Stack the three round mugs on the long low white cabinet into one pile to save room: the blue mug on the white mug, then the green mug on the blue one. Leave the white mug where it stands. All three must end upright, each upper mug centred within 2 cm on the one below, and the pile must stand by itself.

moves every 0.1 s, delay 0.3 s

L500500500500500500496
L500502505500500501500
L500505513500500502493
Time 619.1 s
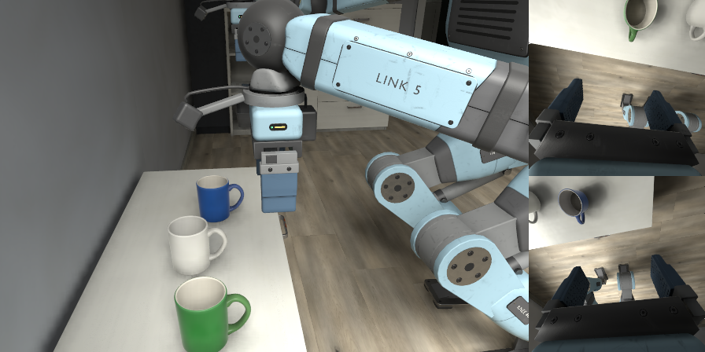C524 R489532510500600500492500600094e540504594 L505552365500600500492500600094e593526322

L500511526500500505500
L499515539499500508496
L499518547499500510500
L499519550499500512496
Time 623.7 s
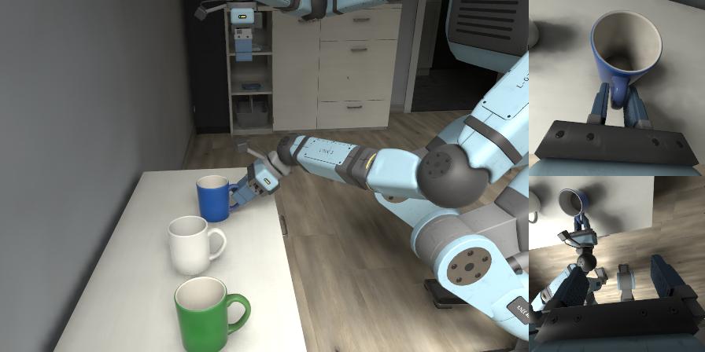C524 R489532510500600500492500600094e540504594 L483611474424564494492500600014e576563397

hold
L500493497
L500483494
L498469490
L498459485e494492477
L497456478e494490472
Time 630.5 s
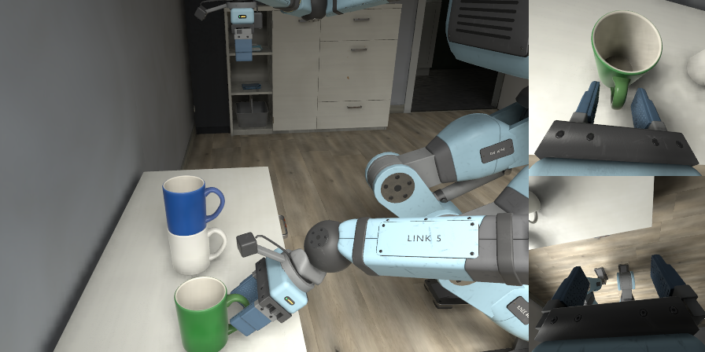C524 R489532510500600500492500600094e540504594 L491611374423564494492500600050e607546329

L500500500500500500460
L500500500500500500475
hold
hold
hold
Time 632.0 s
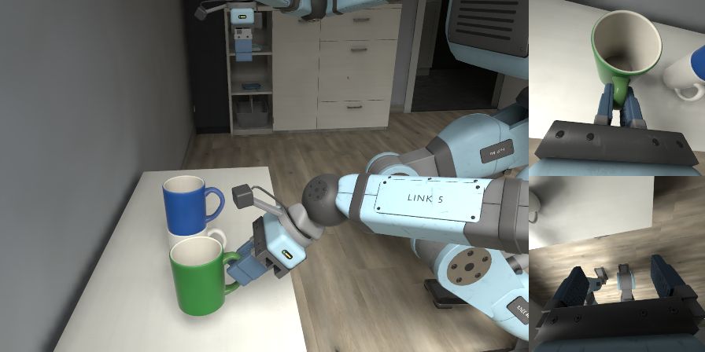C524 R489532510500600500492500600094e540504594 L490589379424565494492500600014e604538323

L493456523e483492504
L492460529
L491466534
L489476540
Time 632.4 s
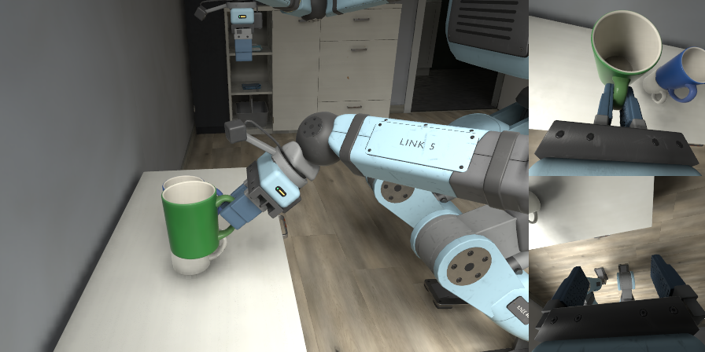C524 R489532510500600500492500600094e540504594 L487568387424565494492500600014e597533323

L488487545e470509528
L488495546e471509531
L488499543e475510531
L491503536e481510527
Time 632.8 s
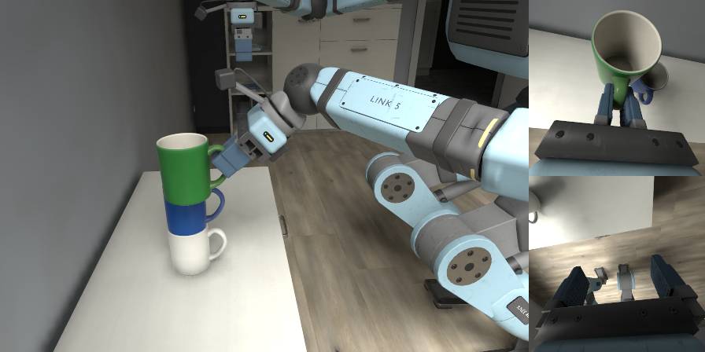C524 R489532510500600500492500600094e540504594 L483558405424565494492500600014e585535333

L493506528e487508522
L496507517
L498507508
L499505502
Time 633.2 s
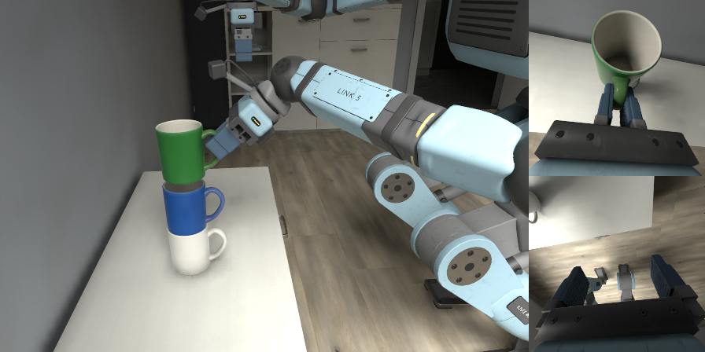C524 R489532510500600500492500600094e540504594 L478559422424565494492500600014e576539346

L500501501
hold
hold
L500503500
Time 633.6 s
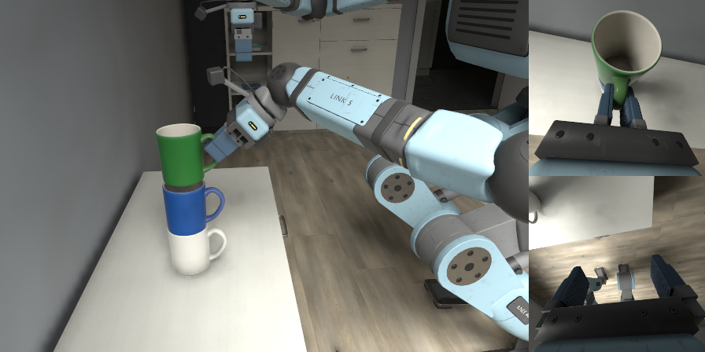C524 R489532510500600500492500600094e540504594 L478561423424565494492500600014e575540348

L500507500
L501507500
L501505500
L500503500
L500502500500500500536
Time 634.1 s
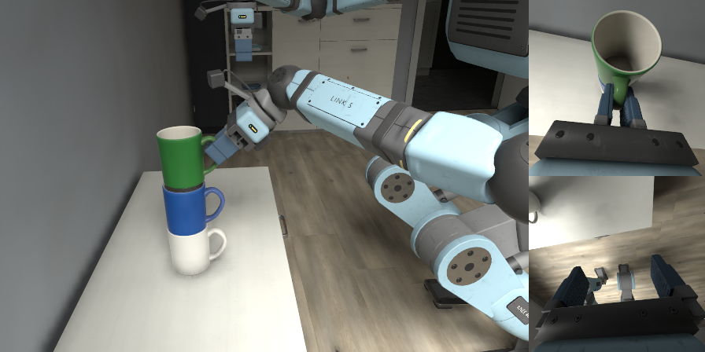C524 R489532510500600500492500600094e540504594 L478564423424565494492500600014e576541348

hold
hold
hold
hold
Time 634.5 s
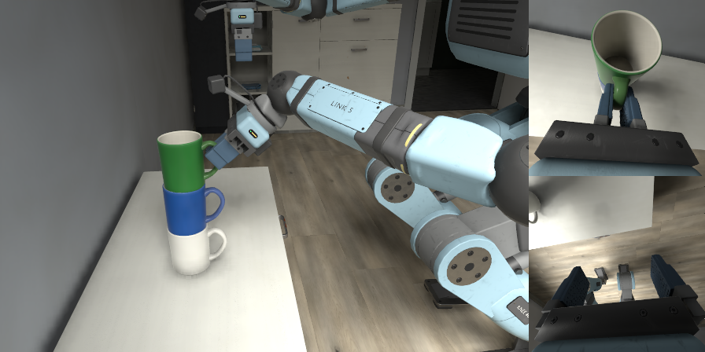C524 R489532510500600500492500600094e540504594 L478565423424565494492500600022e576542348

hold
hold
hold
L507499501
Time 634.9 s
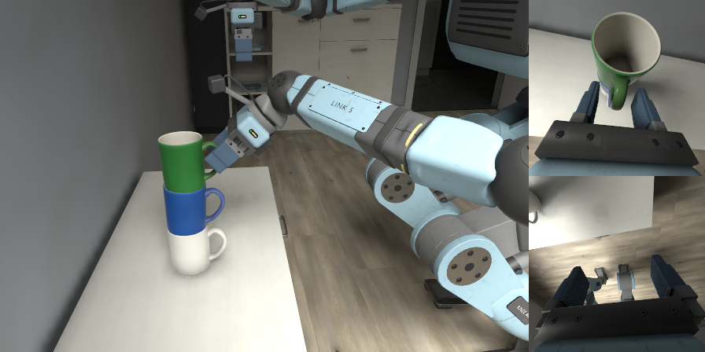C524 R489532510500600500492500600094e540504594 L478565423424564494492500600050e576542348

L517498502
L531496503e512502488
L542493503e516502485
L545487503e516502485
L544482503500500500500e513500487
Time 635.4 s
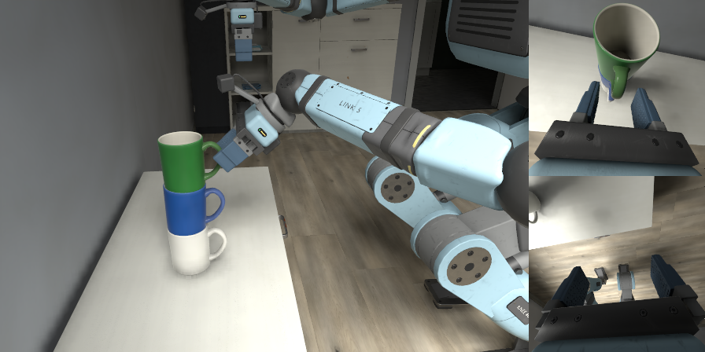C524 R489532510500600500492500600094e540504594 L488564424424564494492500600050e579543345

L536481503e509499490
L528483502e505498494
L519488502
L511492501
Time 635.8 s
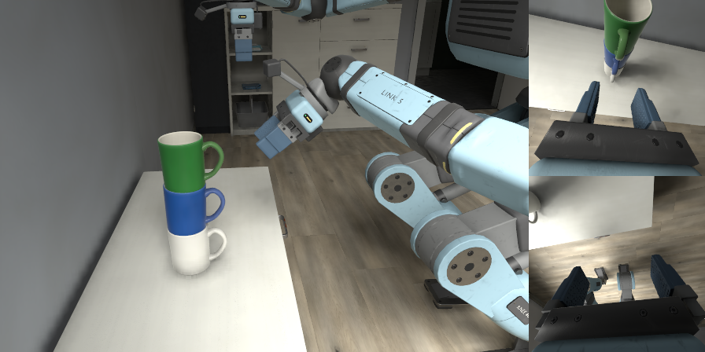C524 R489532510500600500492500600094e540504594 L504557425424564494492500600050e585543340

L505496500
L501499500
hold
hold
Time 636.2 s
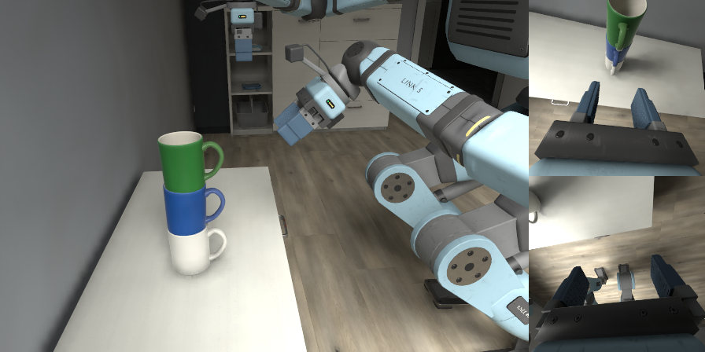C524 R489532510500600500492500600094e540504594 L510553425424564494492500600050e586542339

hold
hold
hold
hold
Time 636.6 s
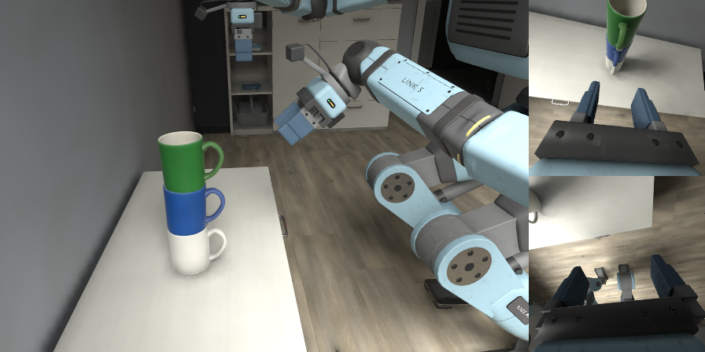C524 R489532510500600500492500600094e540504594 L510553425424564494492500600050e586542339

hold
hold
hold
hold
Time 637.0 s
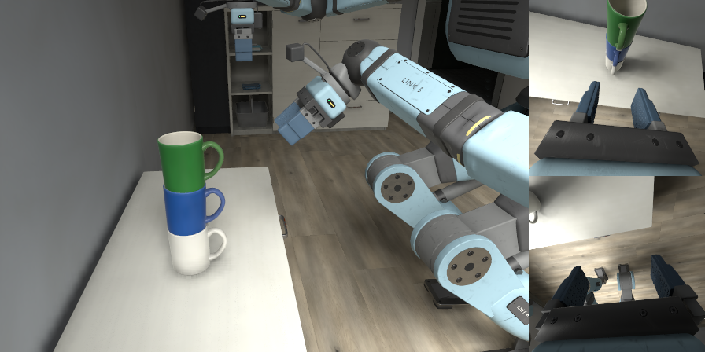C524 R489532510500600500492500600094e540504594 L510553425424564494492500600050e586542339

done
